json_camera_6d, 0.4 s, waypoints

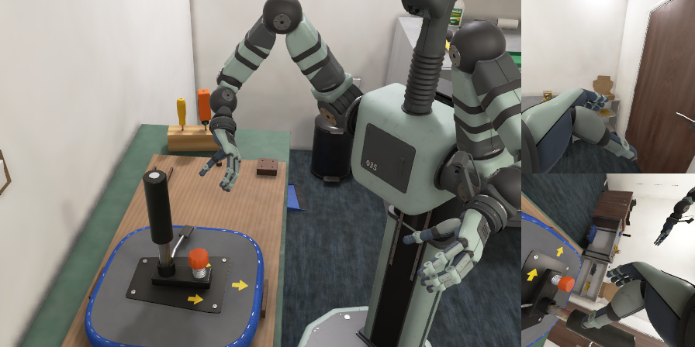R -108 14 1178, -51 86 -5, 71 39 -59, 76, tips 12 -5 105, 18 84 105, 3 84 105, -10 84 103. L 234 123 738, -89 41 21, 4 -37 93, 81, tips 13 10 103, 18 -89 104, 3 -89 105, -11 -90 102. Base. Camera 992, 2 -82 -58
{"right": {"position": [-0.108, 0.014, 1.178], "rotation": [0.489, 0.332, 0.806, 0.708, 0.388, -0.590], "gripper": 0.076, "thumb": [0.012, -0.005, 0.105], "index": [0.018, 0.084, 0.105], "middle": [0.003, 0.084, 0.105], "ring": [-0.010, 0.084, 0.103]}, "left": {"position": [0.234, 0.123, 0.738], "rotation": [-0.462, -0.829, -0.314, 0.043, -0.375, 0.926], "gripper": 0.081, "thumb": [0.013, 0.010, 0.103], "index": [0.018, -0.089, 0.104], "middle": [0.003, -0.089, 0.105], "ring": [-0.011, -0.090, 0.102]}, "base": [0.000, 0.000, 0.000]}

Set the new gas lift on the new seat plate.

{"done": true}
